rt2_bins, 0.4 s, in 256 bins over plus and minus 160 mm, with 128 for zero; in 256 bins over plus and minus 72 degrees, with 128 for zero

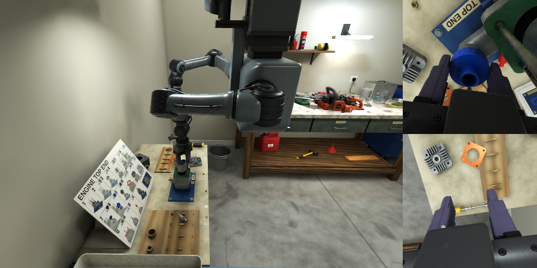R 400 -325 302, -1 26 -97, 100 0 -1, 46. L 341 -88 108, 0 0 -100, 74 67 0, 53. Base. Camera 228 833 772, 1 -89 -46, -100 -2 0

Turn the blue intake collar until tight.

0 128 128 128 128 128 128 130 128 128 128 128 128 42 136 128 128 128
